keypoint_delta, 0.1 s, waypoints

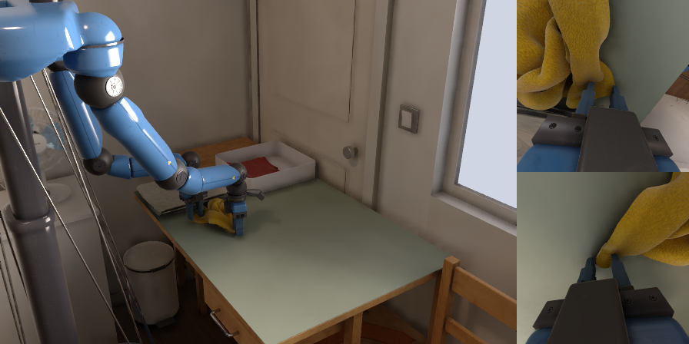R -91 931 1579, 0 100 1, -24 -1 97, 31. L -258 927 1684, 1 100 0, -80 1 -60, 30. Base. Camera 949, -1 41 91, 100 2 0

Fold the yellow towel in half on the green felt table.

R500503501500500501502501492 L501502501503500501495500496 B501500500
